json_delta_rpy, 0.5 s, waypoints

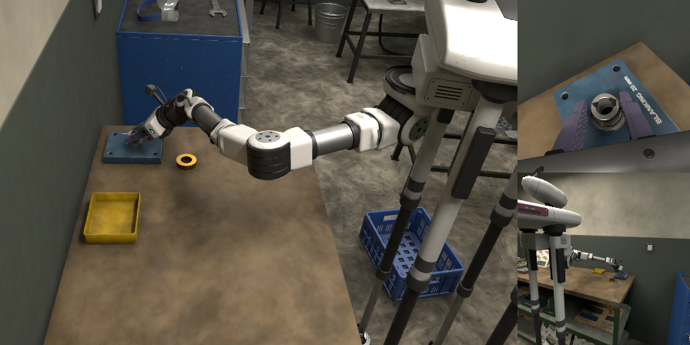R 946 -60 60, 78 -6 -63, -8 -100 0, 40. Base. Camera 454 1111 930, 8 -78 -62, -98 -17 8

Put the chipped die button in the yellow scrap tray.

{"arm": {"position": {"x": 0.5, "y": -0.1, "z": 8.3}, "grip": 0.00}}
